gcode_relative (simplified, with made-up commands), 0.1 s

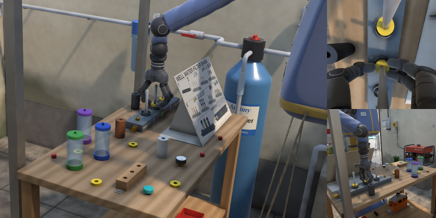R 802 -446 52, 0 0 -100, -100 -1 0, 27, tips 0 -26 159, 15 23 160, -15 23 160. Base. Camera -21 1427 798, 36 -87 -35, -91 -41 8

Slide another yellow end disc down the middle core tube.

G91 G1 X-0.4 Y-0.1 Z-0.6 A0.0 B0.0 C0.0 S28.3
M100 (thumb) 0.0 -1.5 0.0
M100 (index) 0.0 1.6 0.0
M100 (middle) 0.0 1.6 0.1
